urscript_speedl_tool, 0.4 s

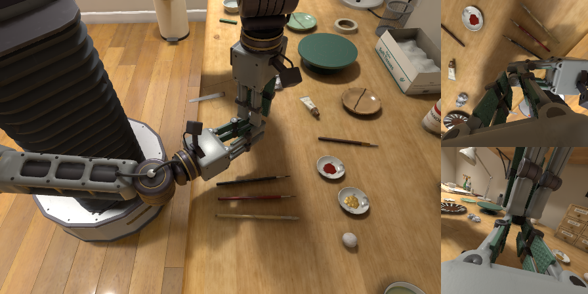R 54 445 378, 83 0 56, 56 0 -83, 20. L 54 392 382, -1 100 0, -61 0 -80, 21. Camera 562, -3 80 59, 100 3 0

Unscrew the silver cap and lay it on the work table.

speedl(in_tool([0.000, 0.000, 0.000, 0.00, 0.00, 0.00]), a=5) # right
rq_move(229) # right
speedl(in_tool([0.002, 0.000, -0.001, 0.01, -0.02, -1.54]), a=5) # left
rq_move(231) # left
